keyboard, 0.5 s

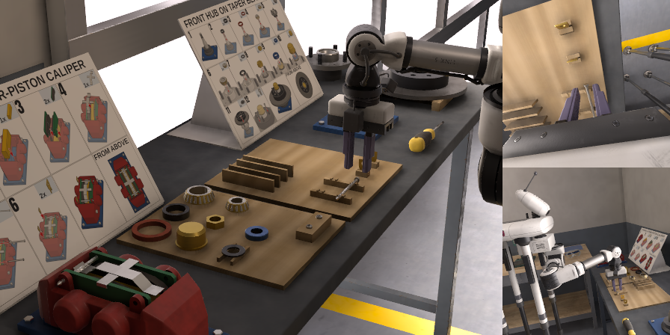R 197 599 1406, -1 100 -1, 87 0 -49, 25. Base. Camera 1536, 0 40 92, 100 0 0

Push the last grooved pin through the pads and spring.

> d1 f15 w2
